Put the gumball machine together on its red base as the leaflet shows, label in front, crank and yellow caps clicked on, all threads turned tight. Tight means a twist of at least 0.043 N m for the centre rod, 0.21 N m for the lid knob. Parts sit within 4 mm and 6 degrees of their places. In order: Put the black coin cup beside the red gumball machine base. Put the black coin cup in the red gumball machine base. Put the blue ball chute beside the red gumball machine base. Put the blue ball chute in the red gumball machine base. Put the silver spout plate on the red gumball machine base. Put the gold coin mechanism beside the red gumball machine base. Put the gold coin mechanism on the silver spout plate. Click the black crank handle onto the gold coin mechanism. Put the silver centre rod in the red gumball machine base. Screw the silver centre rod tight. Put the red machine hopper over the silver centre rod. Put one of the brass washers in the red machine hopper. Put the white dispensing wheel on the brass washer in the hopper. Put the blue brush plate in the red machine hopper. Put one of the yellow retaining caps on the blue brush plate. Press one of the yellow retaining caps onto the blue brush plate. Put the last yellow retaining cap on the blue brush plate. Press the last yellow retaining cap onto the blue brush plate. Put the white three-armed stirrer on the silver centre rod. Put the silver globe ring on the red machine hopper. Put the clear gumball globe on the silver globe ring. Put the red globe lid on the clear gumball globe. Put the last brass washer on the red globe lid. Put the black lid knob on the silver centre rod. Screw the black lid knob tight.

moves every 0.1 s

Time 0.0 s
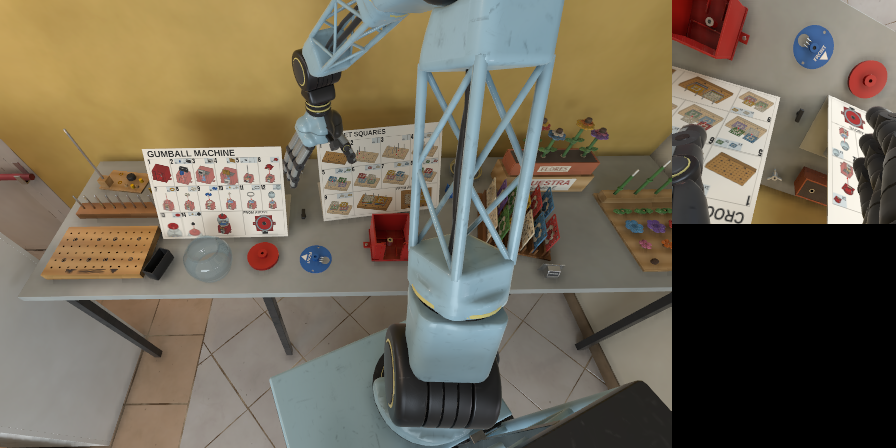C552 R487656424500600500407500463152t500408676i530590678m500590678r470590678e529515342

hold
Ri500503499r500503499
Ri500513494r500513494
Ri500520490r500520490
Ri500528483r500528483
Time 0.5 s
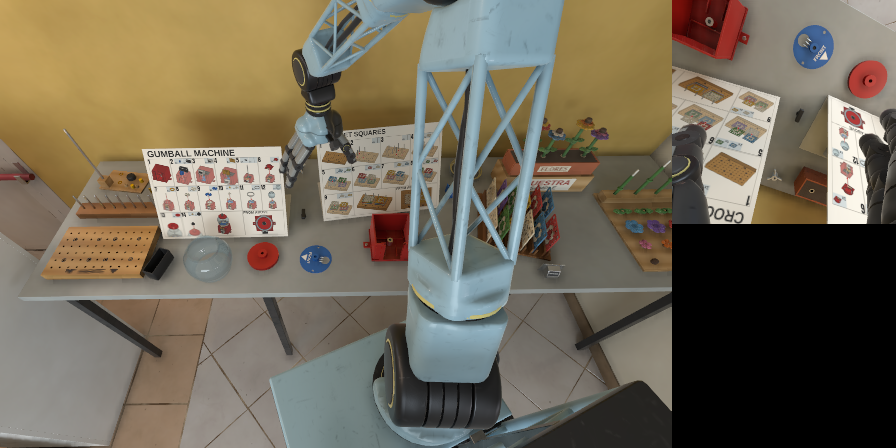C552 R487656424500600500407500463152t500408676i530606671m500590678r470606671e529515342

Ri500522485r500522485
Ri500512491r500512491
Ri500506495r500506495
Ri500503497r500503497
hold
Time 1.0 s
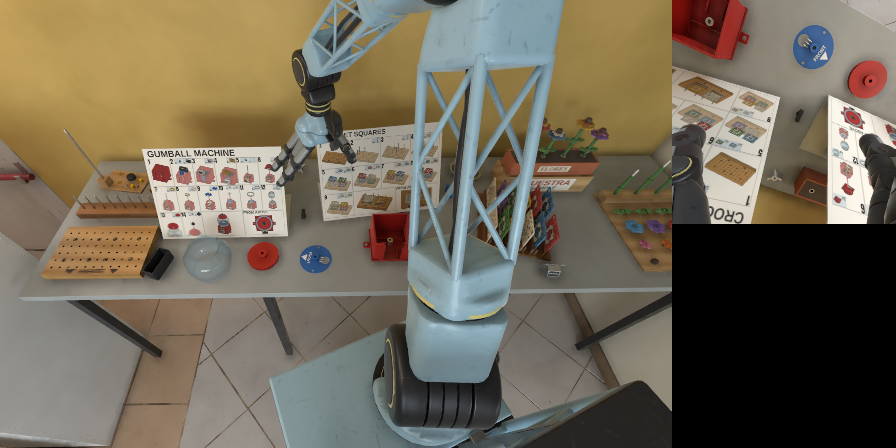C552 R487656424500600500407500463152t500407676i530623659m500590678r470623659e529516342

R495501499t500504500m500497500
R487503497t500507500m500493500
R481504495t500510500m500490500
R479505495t500510500m500490500
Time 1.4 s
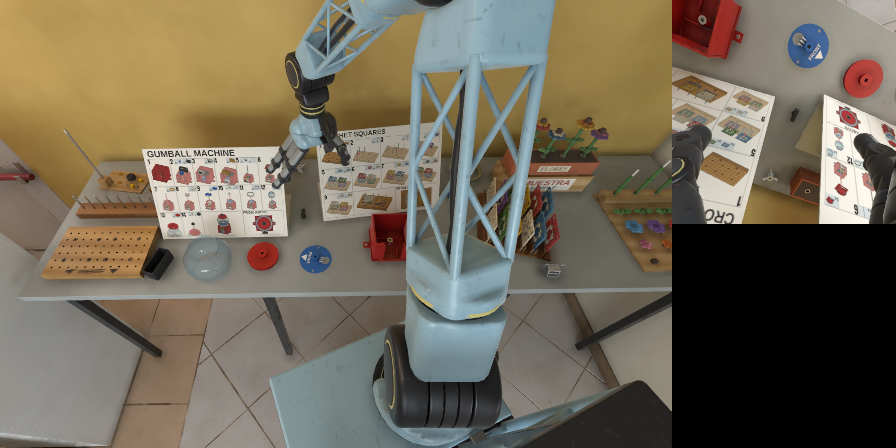C552 R483657423500600500407500463145t500414676i530621660m500583679r470621660e528516343

R477505494t500510499m500490499
R473506493t500508499m500490499
R469506491t500507500m500490500
R468507491t500506500m500490500
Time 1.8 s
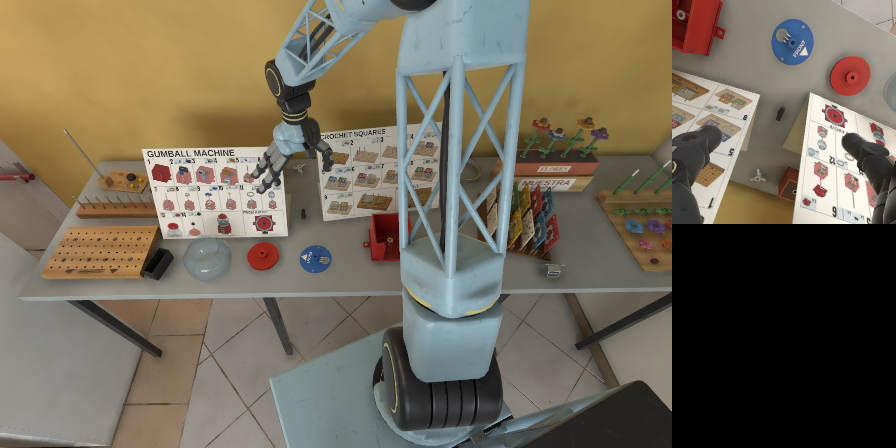C552 R472659420500600500407500463122t500425676i530621660m500570678r470621660e523517345

R468507491t500507500m500489500
R468507491t500508500m500488500
R467507490t500508500m500488500
R467507489t500508500m500488500
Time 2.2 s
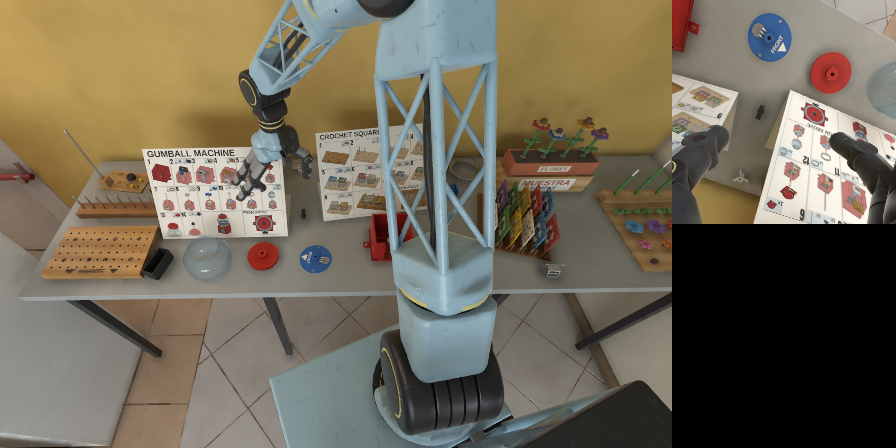C552 R458662416500600500407500463100t500433676i530621660m500556678r470621660e516520347

R467507490500502500500t500508500m500489500
R467507491500503500500t500509500m500489500
R466507491500504501500t500509499m500489500
R467508491500505501500t500510500m500488500
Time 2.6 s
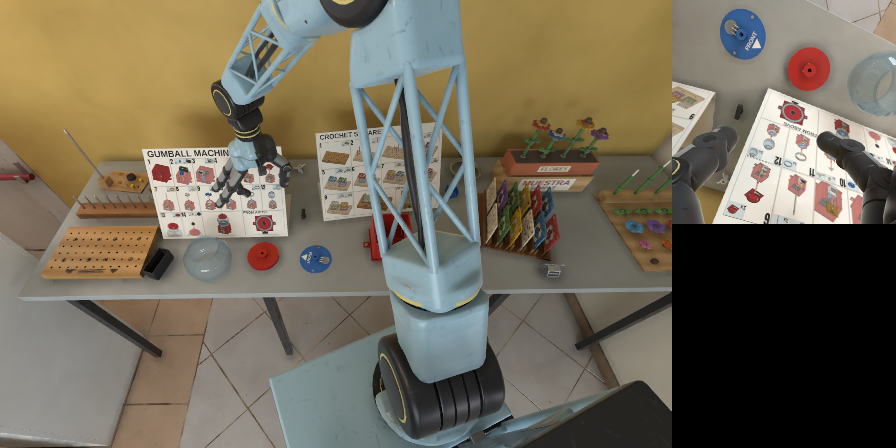C552 R445665412500600500406500466078t500442676i530621660m500543678r470621660e508523350

R467507491500506500500t500509500m500488500
R467507491500507500500t500510500m500488500
R466507490500507500500t500511500m500488500
R467507491501507501500t500512500m500488500
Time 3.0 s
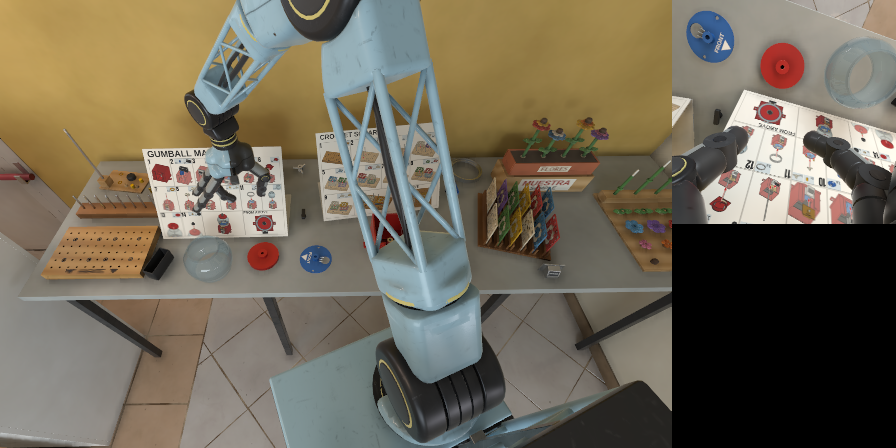C552 R431668409501600500403500476053t500453676i530621660m500528678r470621660e499526351

R467507491501507501500t500512500m500488500
R467507491500507500500t500512500m500495500
R466507491500507500500t500512500m500495500
R466507491500508500500t500512500m500497500
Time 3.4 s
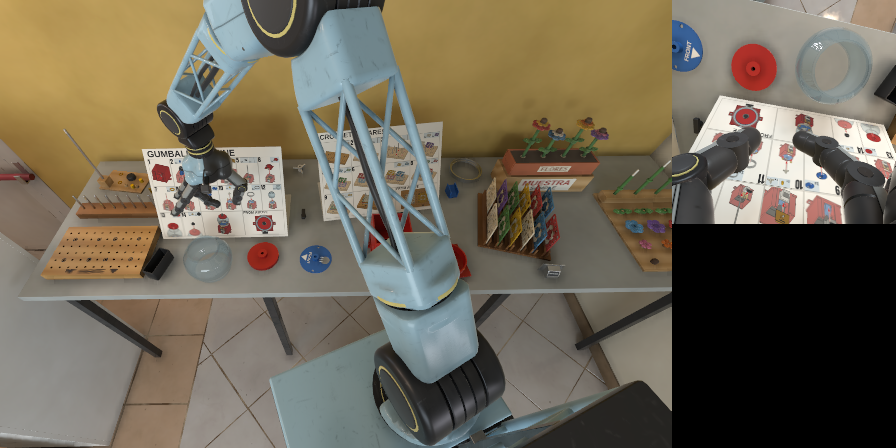C552 R417671405500600500401500486030t500466676i530621660m500519678r470621660e489530351

R467507491500508501500t500512500
R467507491500507501500t500512500
R467508491500507500500t500507497i500502498m500488495r500502498
R467507491500507500500t500501500i500504497m500499500r500504497
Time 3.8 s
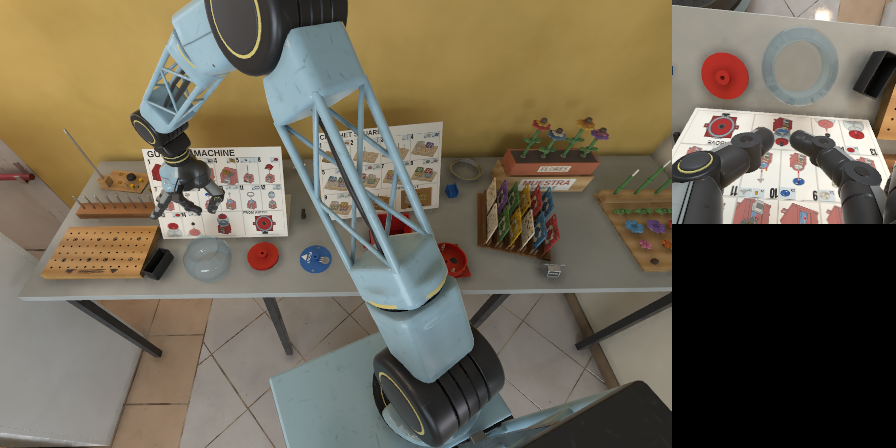C552 R403674401500600500400500497012t500479676i530621660m500514677r470621660e480535351

R467507491501507500500t500502500m500502501
R467507492501507501500t500505499i500503497m500496499r500503497
R467508490500508501500t500514495i500496503m500481491r500497503
R467508491500508500500t500501501i500501499m500503501r500501499
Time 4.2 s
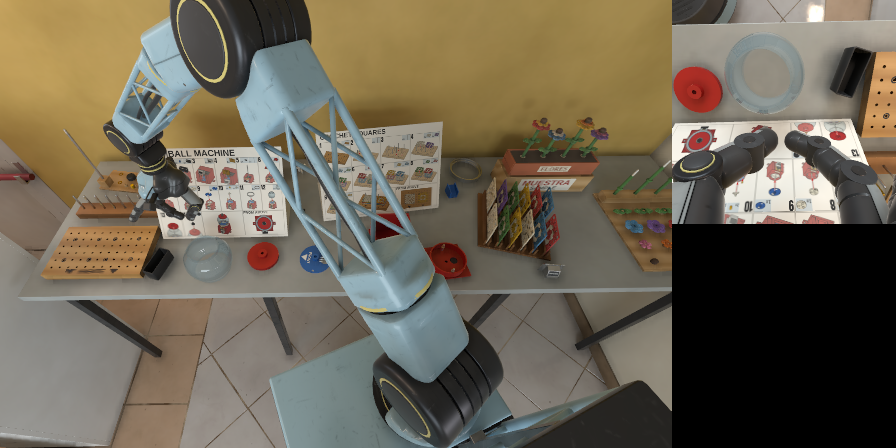C552 R389678398500600500400500508000t500484674i530623658m500507675r470623658e470541350

R467508491500507500500t500498502
R467508491501507501500
R468510491501507501500
R468511491500507500500
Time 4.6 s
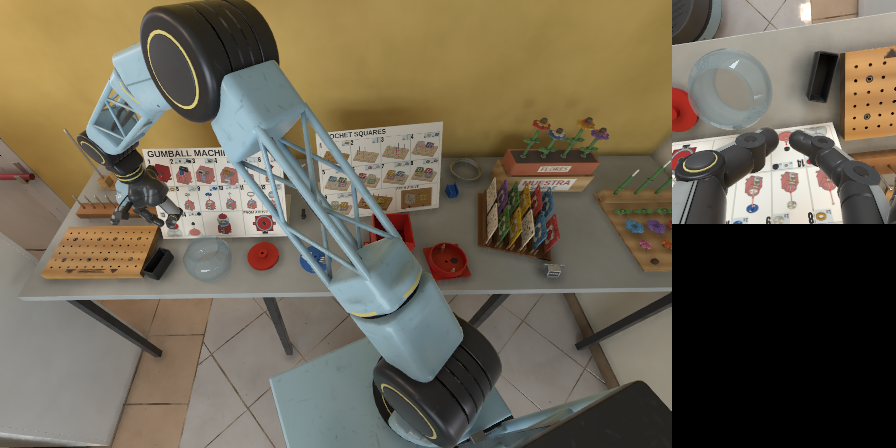C552 R375681394500600500402500519010t500482676i530624657m500516678r470624657e460547349

R469513491500507500500
R470515491500507501500
R473517491500505501500
R477520493500503501500
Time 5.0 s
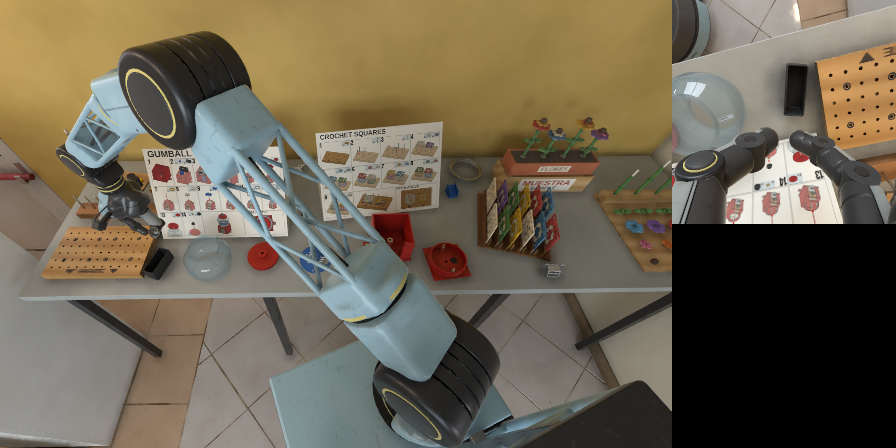C552 R363687391500600499404500528011t500482676i530624657m500516678r470625657e450556347

R481522495
R483523495
R487522495501500500500
R492521497
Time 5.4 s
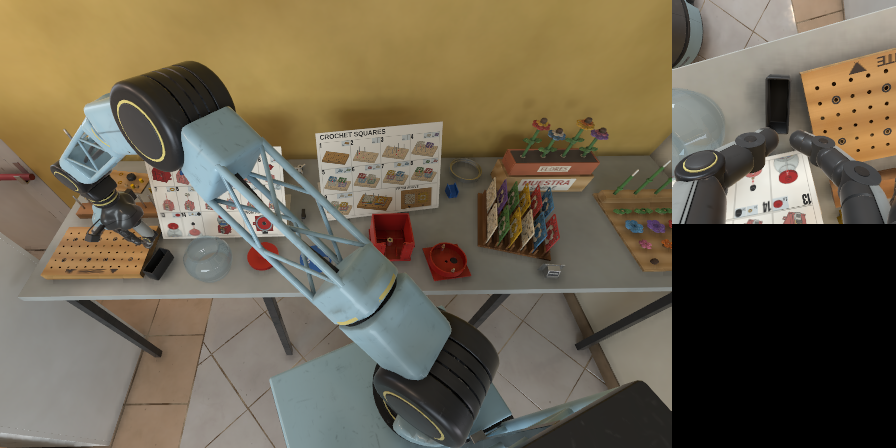C552 R356697388501600500404501529011t500482676i530624657m500516678r470625657e444565347

R495519498
R497519498500500501500
R497514498
hold
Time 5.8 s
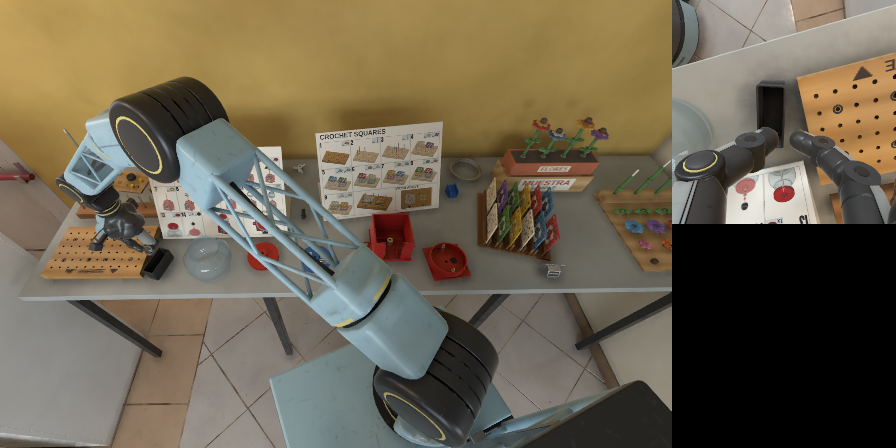C552 R354704388500600500404500529011t500482676i530624657m500516678r470625657e441570348

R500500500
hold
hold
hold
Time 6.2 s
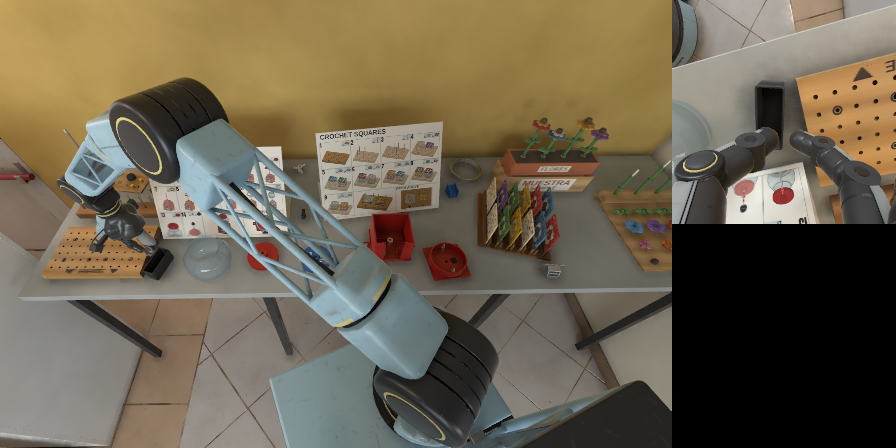C552 R354704388500600500404500529011t500482676i530624657m500516678r470625657e441570348

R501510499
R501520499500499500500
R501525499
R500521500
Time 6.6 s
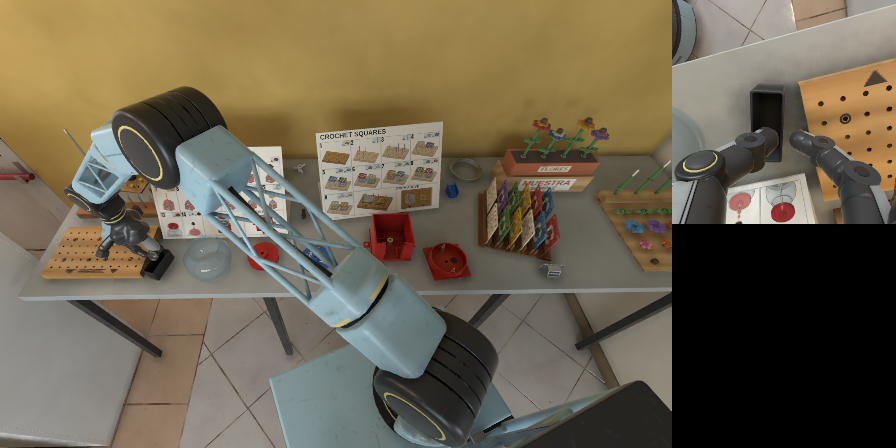C552 R354712387500600500404500528011t500482676i530624657m500516678r470625657e440574348

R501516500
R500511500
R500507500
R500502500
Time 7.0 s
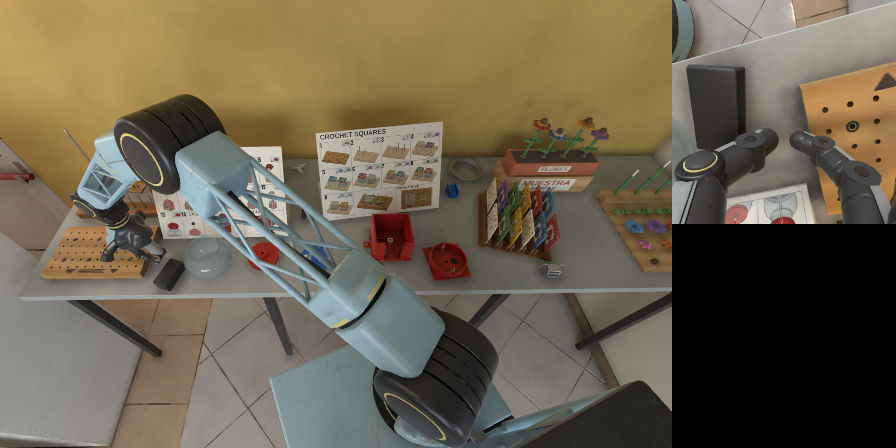C552 R354716387500600500404500528011t500482676i530624657m500516678r470625657e438577349

hold
hold
R501499499500505499500t500499500m500501500
R502497498499510497500t500495500m500505500
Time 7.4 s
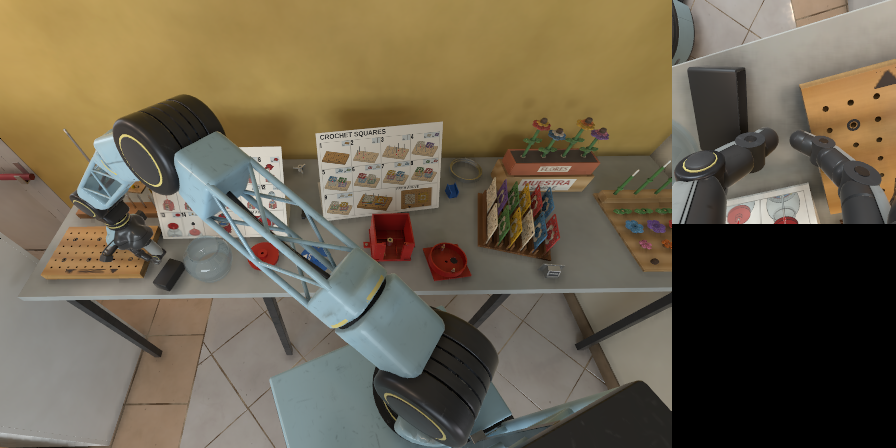C552 R354716387501600500405501532011t500482676i530624657m500516678r470625657e438577349

R503497497499514496500t500492500m500508500
R503497497500515496500t500489500m500510500
R503497497500517495500t500488500m500511500
R503495497500519495500t500488500m500512500
